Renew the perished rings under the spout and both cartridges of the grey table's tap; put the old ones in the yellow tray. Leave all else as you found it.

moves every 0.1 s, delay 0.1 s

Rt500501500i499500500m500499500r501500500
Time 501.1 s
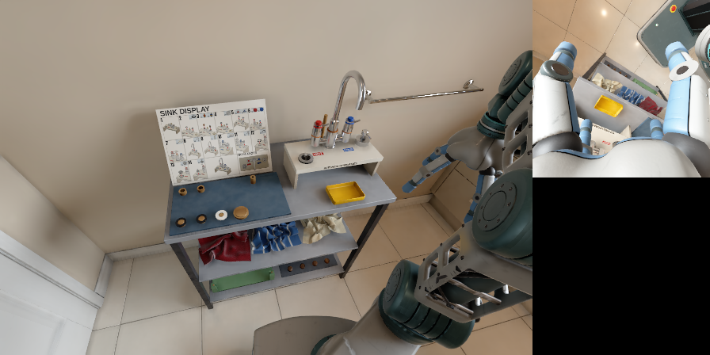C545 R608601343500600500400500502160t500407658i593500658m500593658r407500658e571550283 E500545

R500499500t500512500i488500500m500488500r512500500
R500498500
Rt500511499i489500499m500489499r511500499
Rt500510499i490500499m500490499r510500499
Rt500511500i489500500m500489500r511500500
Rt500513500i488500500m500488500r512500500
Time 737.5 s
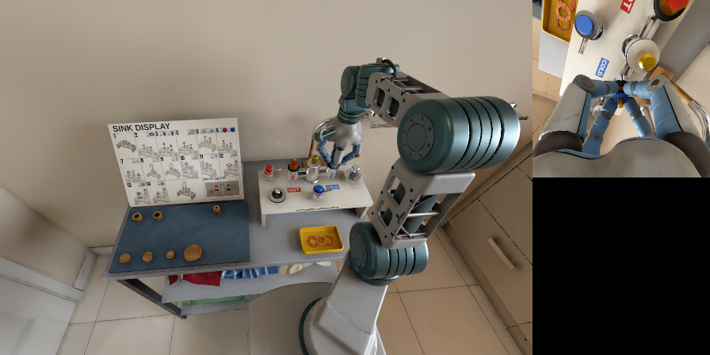C550 R555631380500600501535499594018t500481657i518500656m500519657r480500656e559549310 E495550

R500502501500555500500
R500502501500555500500
R500502501500555500500
R500502501500555501500
R500502501500555501500
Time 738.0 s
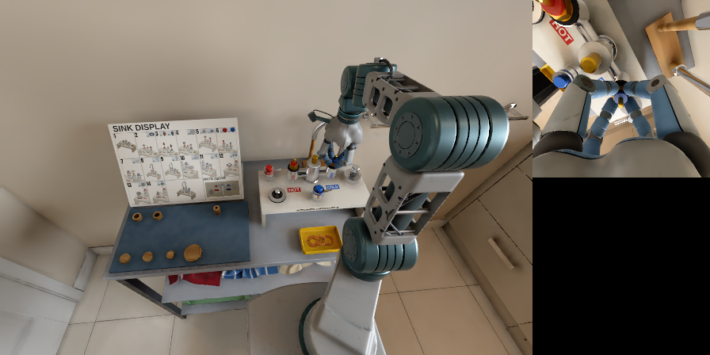C550 R555632380501600500595499531018t500481657i518500656m500519657r480500656e556549310 E495550

R500502501500554500500
R500502501500554500500e494499502
R501502501500555500500
R501502501500555500500m499464475
R500502501500552500500
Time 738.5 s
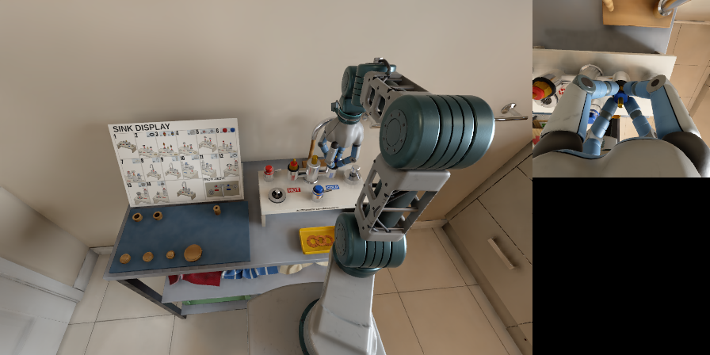C550 R555632380500600500572500430018t500481657i518500656m500519657r480500656e552548311 E495550

R500502501500533500500m499464475
R500502501500513500500m499464475
Rm499464475
Rm499464475
Rt500517491i475500484m499472482r526500484
R500502501500499500500t500506498i491500496m500490496r509500496
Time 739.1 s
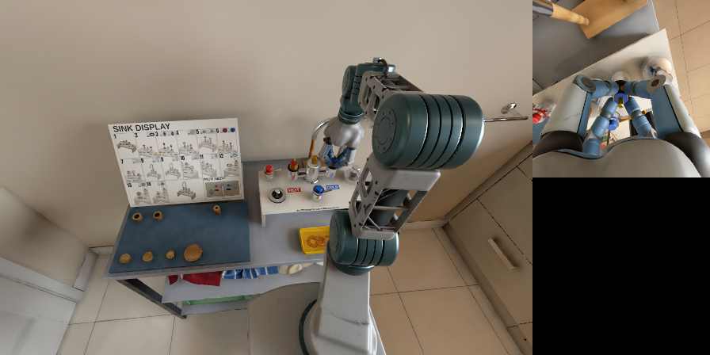C550 R555632380500600499539500408018t500481657i518500656m500519657r480500656e549548311 E495550

R500502501500497500500t500499500i501500500m500501500r499500500
R500503501500496500500t500497500i503500500m500503500r497500500
R500503501500496500500t500496500i504500500m500504500r496500500
R500502501500495500500
R501500500501491500500t500498500
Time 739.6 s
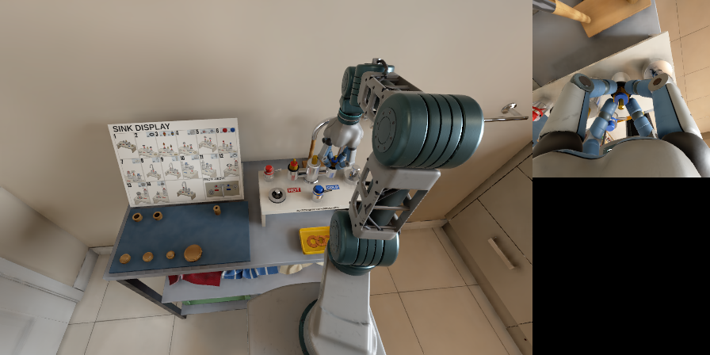C550 R555633380500600499544499410027t500478657i522500657m500523658r477500657e550548311 E495550

R501499500501475500500r500500499
R500499500500457500500i501500500m500502500r501500500
R500500500500449500500t500499500i502500500r499500500e512501500
R500500500500448500500t500498501r499500501
R500499499500447500500i502500501
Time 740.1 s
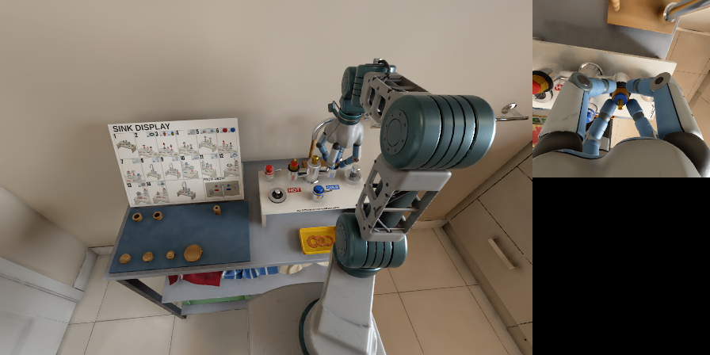C550 R555632380500600500589500454030t500476657i524500657m500525658r475500657e553548310 E495550

R499499500500447500500t500499500
R500500500500447500500
R501500500500447500500r499500500
R500500500500447500500t500499500
R499500500499448500500
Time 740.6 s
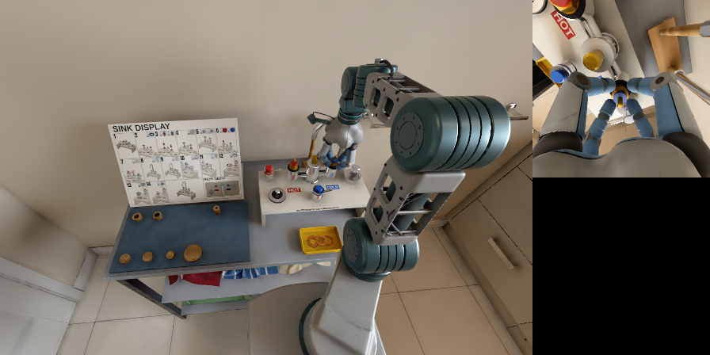C550 R555632380501600501588499548032t500475657i526500658m500526658r475500657e556549310 E495550

R500500500499448500500
R500500500500447500500
R500499500500447501500
R500499500500447500500
R500500500500447500500e508502500
